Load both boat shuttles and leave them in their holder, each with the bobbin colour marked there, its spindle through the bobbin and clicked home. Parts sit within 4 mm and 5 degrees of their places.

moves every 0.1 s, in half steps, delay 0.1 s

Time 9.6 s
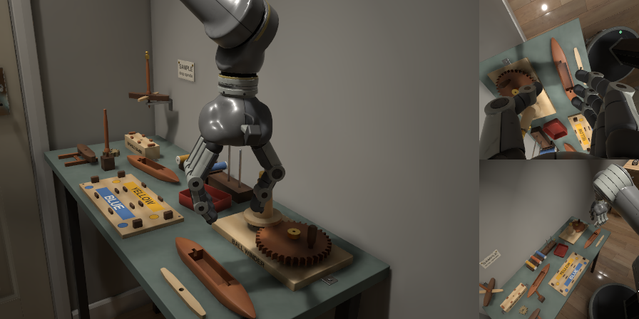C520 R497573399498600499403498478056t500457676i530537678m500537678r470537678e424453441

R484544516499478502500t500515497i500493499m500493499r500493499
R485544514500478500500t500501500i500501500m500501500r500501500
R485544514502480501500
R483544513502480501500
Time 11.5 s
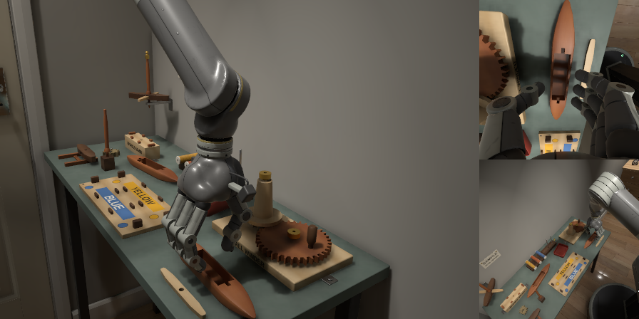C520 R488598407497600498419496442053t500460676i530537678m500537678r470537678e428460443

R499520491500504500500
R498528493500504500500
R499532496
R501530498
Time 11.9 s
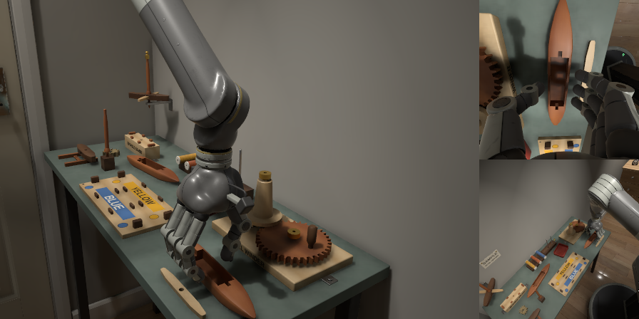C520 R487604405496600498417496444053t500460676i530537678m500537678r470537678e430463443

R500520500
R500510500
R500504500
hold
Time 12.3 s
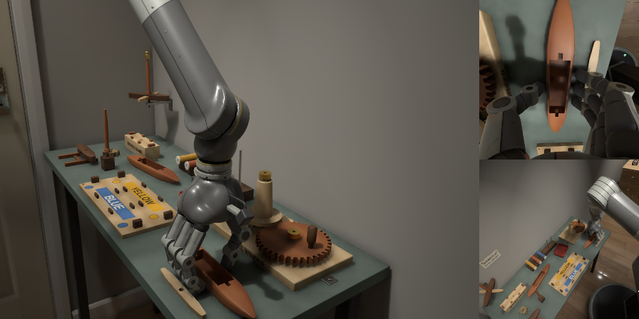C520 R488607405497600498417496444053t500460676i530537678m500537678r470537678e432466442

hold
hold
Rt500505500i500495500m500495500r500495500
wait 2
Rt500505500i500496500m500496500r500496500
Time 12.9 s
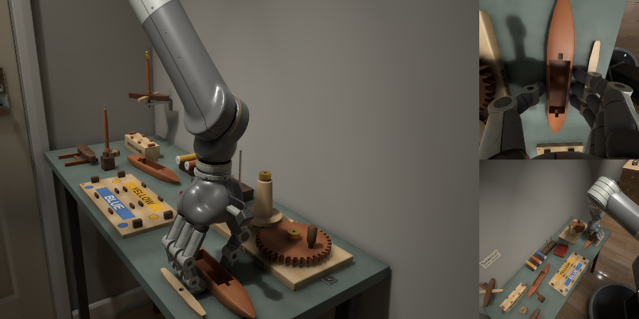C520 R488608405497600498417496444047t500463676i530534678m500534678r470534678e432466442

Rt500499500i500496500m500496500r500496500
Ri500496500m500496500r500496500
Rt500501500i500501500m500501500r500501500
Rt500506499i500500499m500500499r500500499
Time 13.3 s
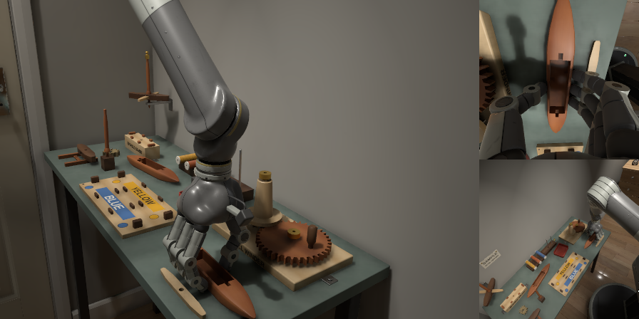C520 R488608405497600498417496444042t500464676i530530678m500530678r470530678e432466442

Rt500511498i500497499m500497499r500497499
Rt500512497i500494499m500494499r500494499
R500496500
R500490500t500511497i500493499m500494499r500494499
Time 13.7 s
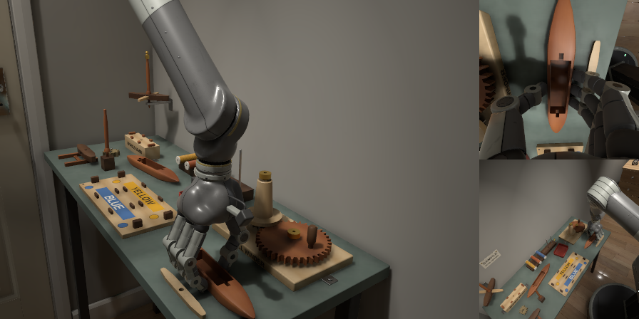C520 R488608405497600498417496444040t500467675i530530678m500530678r470530677e432466442

R497478503m500494499
R493466508
R480460520499502502500
R465458539497500503500
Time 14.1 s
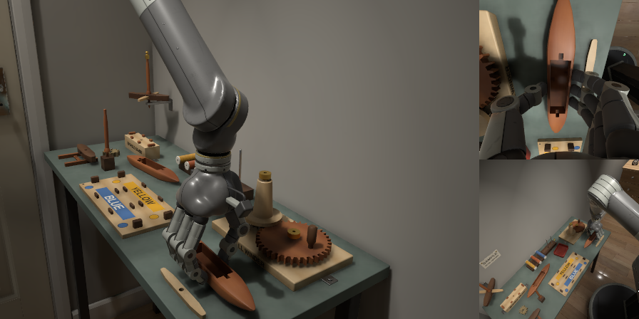C520 R487603406497600498417496444039t500467675i530530678m500530678r470530678e430463443

R450462557497498503500
R437470571497498503500e436464537
R430480579498500506500
R427484580498500506500
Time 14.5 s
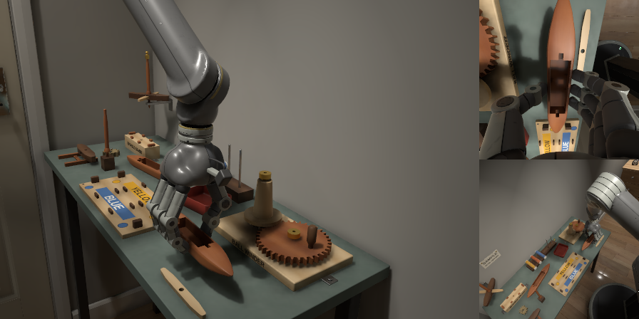C520 R474594420495600496418493444039t500467675i530530678m500530678r470530678e414453452

R426488582496498505500
R426492582496498505500
R426496584496498505500
R426498582498498506500
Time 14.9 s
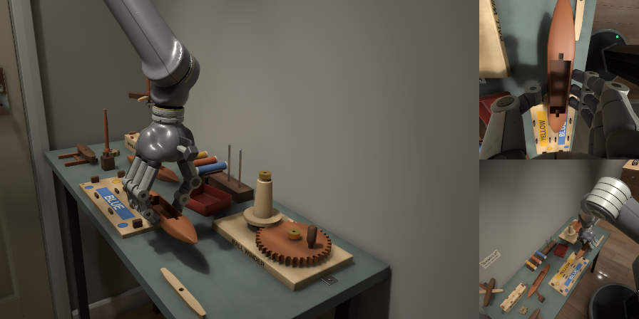C520 R460592436492599494418490443039t500467675i530530678m500530678r470530678e401451459

R426500582497500508500
R426502582498500506500
R426508582498498506500
R426512582496498505500
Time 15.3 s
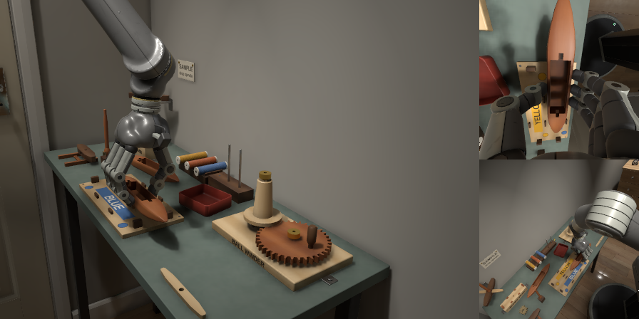C520 R443592454488599491419485443039t500467675i530530678m500530678r470530678e385451467

R433516576496498505500
R439516570
R453514554501500504500
R469510534
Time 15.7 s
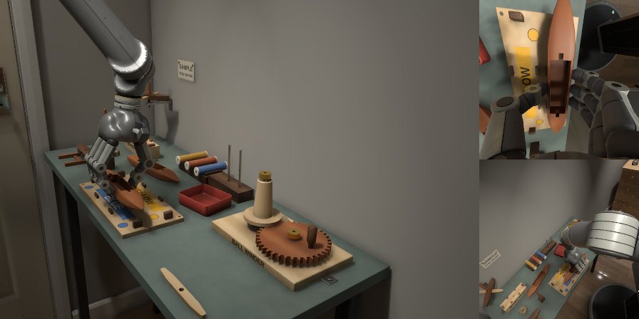C520 R428596471486598488420482442039t500467675i530530678m500530678r470530678e372454472

R486506516499498502500
R495502507
hold
hold
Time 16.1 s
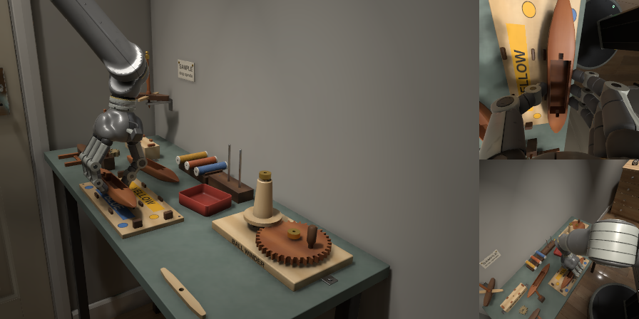C520 R424597476484598488421480442039t500467675i530530678m500530678r470530678e369456474

hold
hold
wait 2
R501504496e508498496
R502510494500502500500
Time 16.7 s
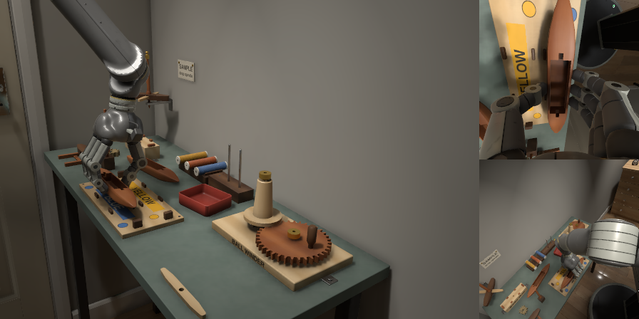C520 R424597476484598488421480442039t500467675i530530678m500530678r470530678e370456474

R503518492
R502522494
R501518498
R502512501
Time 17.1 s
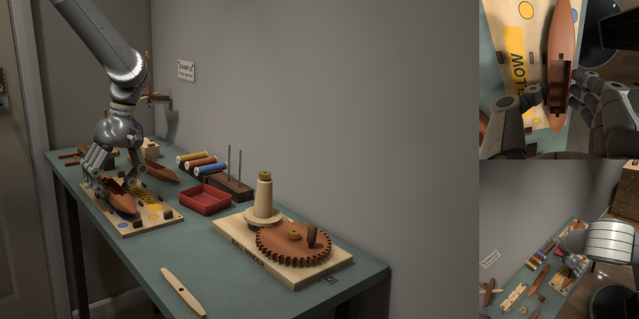C520 R424601475484598488421480443039t500467675i530530678m500530678r470530678e372458475

R504506501
R506502502501500498500
R502502501504500495500
R500504500505500491500
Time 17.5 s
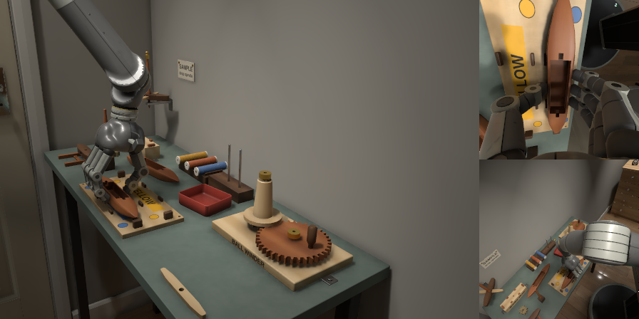C520 R425603475484598488421480443039t500467675i530530678m500530678r470530678e373459475

R498504499508500488500
R496504499512500485500
R497504497509500486500
R497504497505500491500
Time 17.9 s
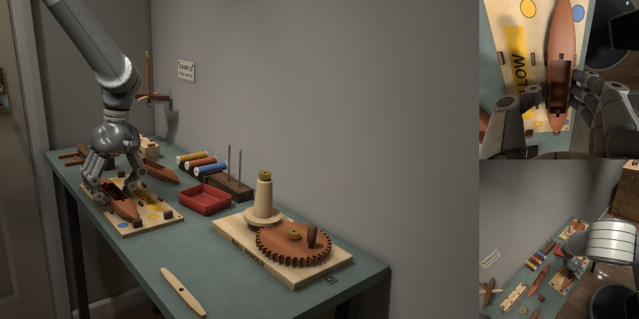C520 R424604475493600494419491442039t500468675i530530678m500530678r470530678e371456474

R496502499504500495500
hold
hold
hold
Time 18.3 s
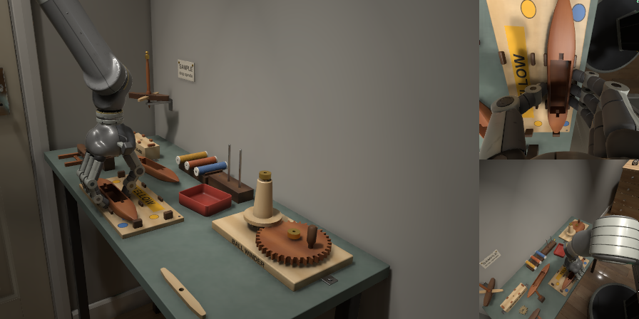C520 R424604474497600498419496441039t500467675i530530678m500530678r470530678e370454472

Rt500505499i500497499m500497499r500497499
Rt500501500i500499500m500499500r500499500
Rt500499500i500502500m500502500r500502500
Rt500498500i500503500m500503500r500503500
Rt500497500i500504500m500504500r500504500
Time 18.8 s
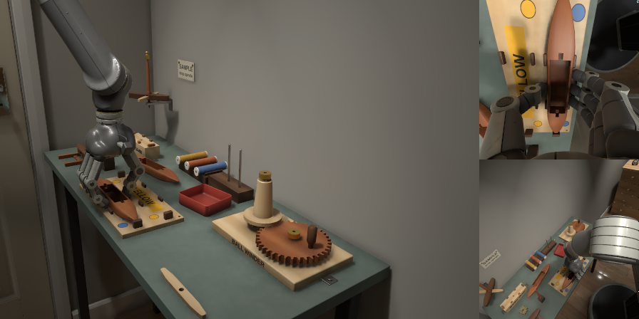C520 R424604474497600497419496441042t500466676i530531678m500531678r470531678e370454472

Rt500496500i500504500m500504500r500504500
Rt500497500i500504500m500504500
Rr500502500
Ri500501500m500501500
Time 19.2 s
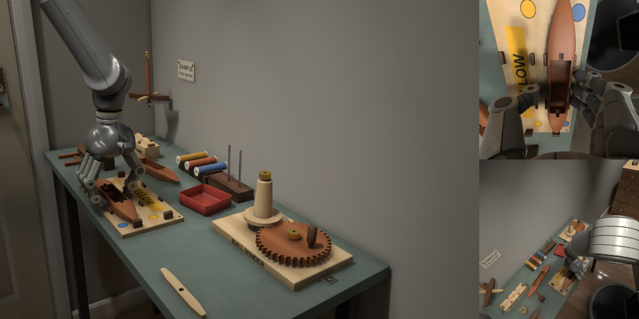C520 R424605474497600498419496441051t500462676i530536678m500536678r470536678e370454472

Rr500501500
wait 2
R500494500t500498500i500501500m500501500r500501500
R501484503
R501470509r500501500
R504460518
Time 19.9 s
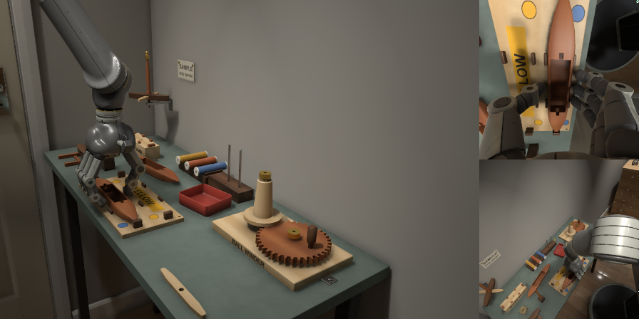C520 R424602475497600498419496442053t500461676i530537678m500537678r470537678e368452471

R508458543499496502500
R510460567499494502500
R515468590498494499500
R518478606500492500500
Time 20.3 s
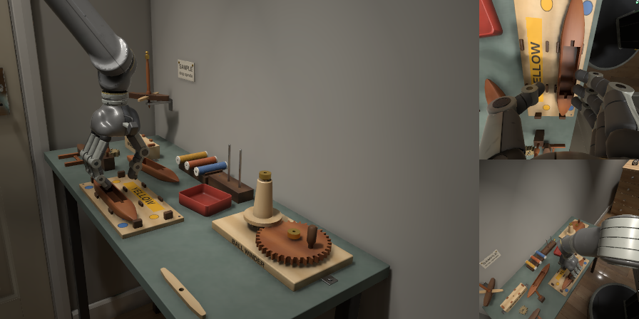C520 R425594484497600497420496440053t500460676i530537678m500537678r470537678e364451470

R517490612500492500500
R519500613500492500500
R519508613502492501500
R518514610502492501500
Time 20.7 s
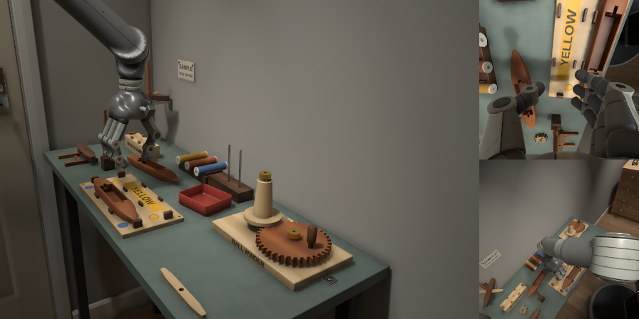C520 R429591508497600496424495435054t500460676i530537678m500537678r470537678e362460477

R516522599503492499500
R515524584503494499500
R511520559
R507514534503498499500
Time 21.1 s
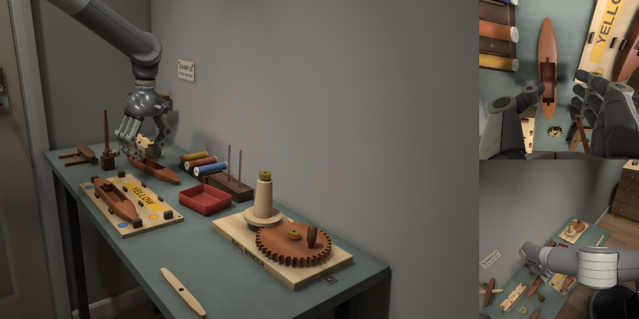C520 R433595530497600496428495431054t500460676i530537678m500537678r470537678e367474483

R504506514
hold
R501500498502500501500
hold
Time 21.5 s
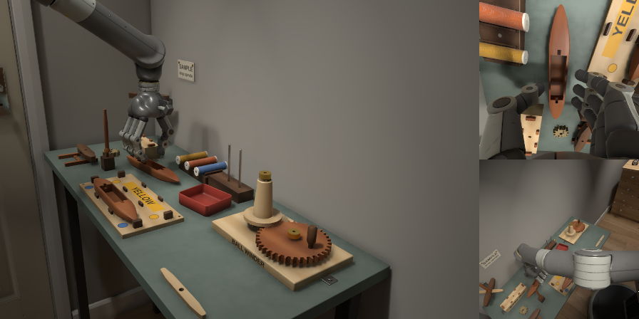C520 R434597535497600496429496430054t500460676i530537678m500537678r470537678e369478484

hold
hold
hold
R500506500
R500514500
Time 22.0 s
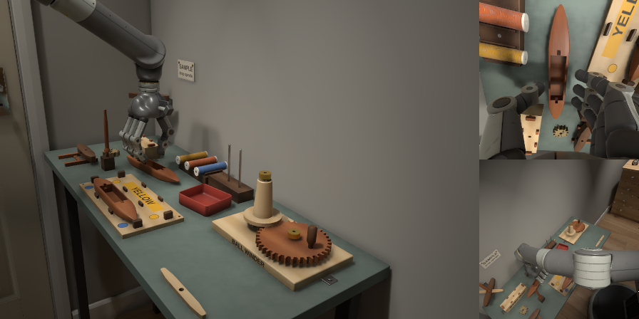C520 R434597535497600497429496430054t500460676i530537678m500537678r470537678e369477484

R500526500
R503534499
R503536499
R503532499
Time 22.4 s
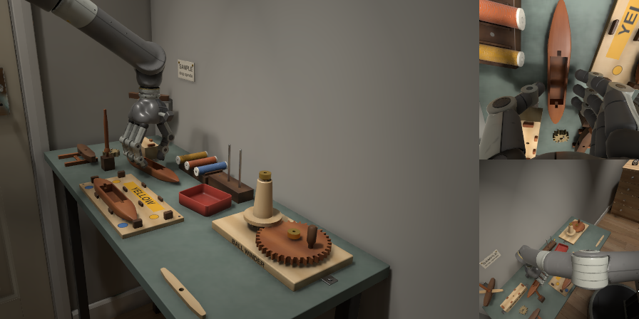C520 R434602535497600497429495430054t500460676i530537678m500537678r470537678e370481485

R500522500
R499510502
R498504499
hold
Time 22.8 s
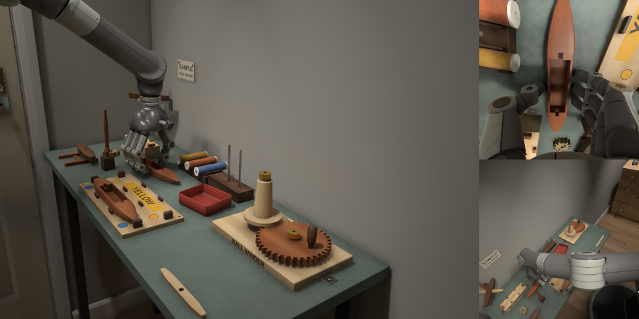C520 R434607535497600497429495430054t500460676i530537678m500537678r470537678e371484486

R500500500
hold
Rt500504500i500496500m500496500r500496500
Rt500505500i500495500m500495500r500495500
Ri500495500m500495500r500495500
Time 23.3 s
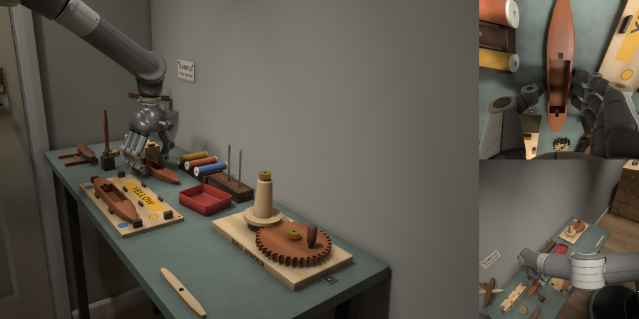C520 R434607535497600497429496430048t500463676i530534678m500534678r470534678e371484486

Rt500505500i500495500m500495500r500495500
Rt500505500i500495500m500495500r500495500
Rt500499500i500495500m500495500r500495500
Rt500502500i500499500m500499500r500499500
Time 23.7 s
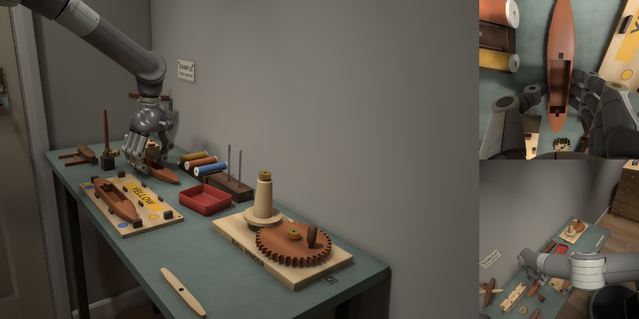C520 R434607535497600497429496430041t500466676i530530678m500530678r470530678e371484486

Rt500507498i500498499m500498499r500498499
Rt500512497i500497499m500497499r500497499
Rt500513496i500495498m500495498r500495498
R500498500t500512497i500494499m500494499r500494499
R500492500
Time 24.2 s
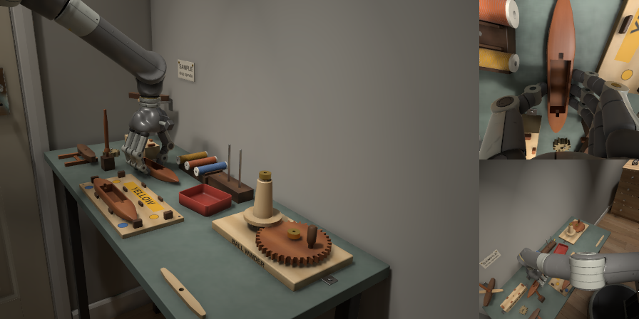C520 R434608535497600497429496430039t500467675i530530678m500530678r470530678e371484486

R501484498
R501472490i500493498
R503462480499502502500
R505458455497504503500
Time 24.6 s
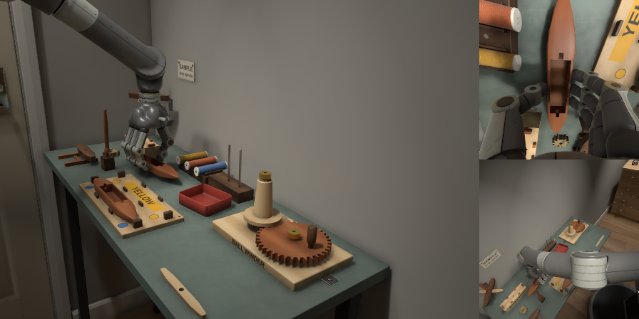C520 R434602532497600497428495431039t500467675i530529678m500530678r470530678e370479485

R508462431496506505500
R509472408495508507500
R513482392493510508500
R515492386490510509500
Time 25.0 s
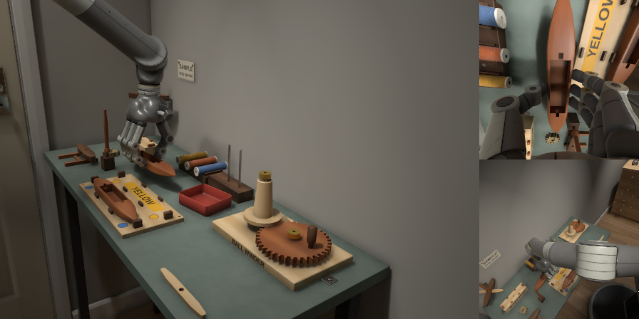C520 R436596516493600495425491434039t500467675i530529678m500530678r470530678e370471482

R512500388490510509500
R511504396493508508500
R510506412494508506500
R507508439494506504500
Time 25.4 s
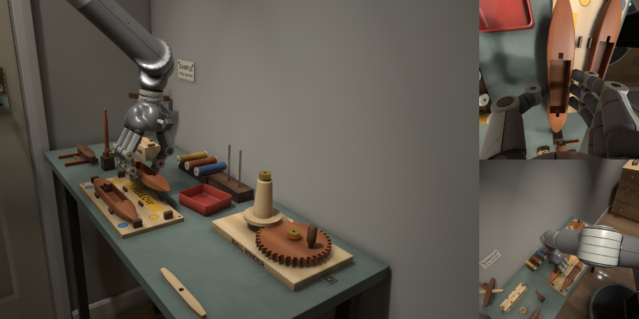C520 R438596493486599490422483440039t500467675i530529678m500530678r470530678e375464478

R504506465497502503500
R502502484
hold
hold
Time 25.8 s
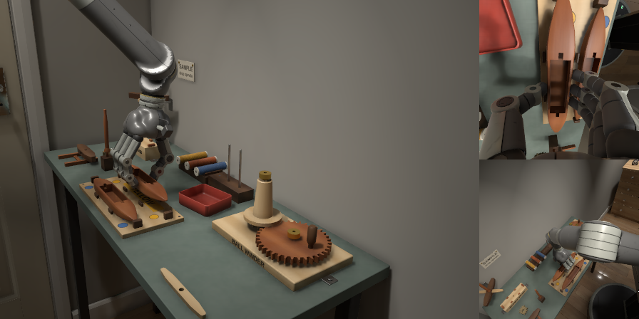C520 R439597485484598489421481442039t500467675i530529678m500530678r470530678e378463477

hold
hold
hold
hold
R500506500
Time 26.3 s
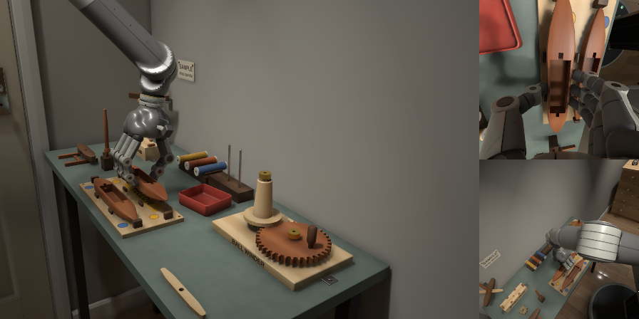C520 R439597486484598489421481442039t500467675i530529678m500530678r470530678e378463477

R500514500
R502522501e509512505
R502524501e511514506
R502518501e507512505
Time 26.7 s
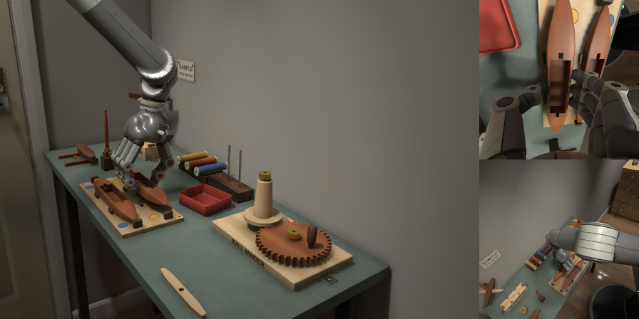C520 R439601486484598489421480442039t500467675i530529678m500530678r470530678e380466478

R503508503e504506501
R503504503501500496500
R502502501505500493500
R500504500508500488500
